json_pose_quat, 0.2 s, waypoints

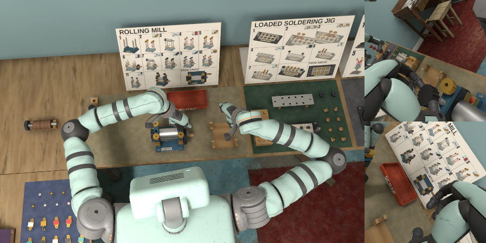R 412 -219 210, -1 0 -100, 93 36 -1, 23, tips 13 15 90, 13 64 92, 5 37 62. L 405 -48 167, 0 0 -100, 32 95 0, 14, tips 18 -21 91, 14 -57 92, 5 -38 53. Base. Camera 19 -16 1364, 32 -3 -95, -8 -100 1
{"right": {"position": [0.412, -0.219, 0.210], "rotation": [0.002, -0.568, -0.823, 0.004], "gripper": 0.023, "thumb": [0.013, 0.015, 0.090], "index": [0.013, 0.064, 0.092], "middle": [0.005, 0.037, 0.062]}, "left": {"position": [0.405, -0.048, 0.167], "rotation": [0.001, 0.163, 0.987, -0.002], "gripper": 0.014, "thumb": [0.018, -0.021, 0.091], "index": [0.014, -0.057, 0.092], "middle": [0.005, -0.038, 0.053]}, "base": [0.000, 0.000, 0.000]}

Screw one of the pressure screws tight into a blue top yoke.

{"right": {"rotation": [0.002, -0.568, -0.823, 0.003], "index": [0.014, 0.064, 0.092], "middle": [0.005, 0.037, 0.061]}, "left": {"position": [0.403, -0.048, 0.167], "rotation": [0.000, 0.197, 0.980, -0.002], "gripper": 0.000, "thumb": [0.016, -0.042, 0.080], "index": [0.019, -0.035, 0.078], "middle": [0.005, -0.038, 0.052]}}
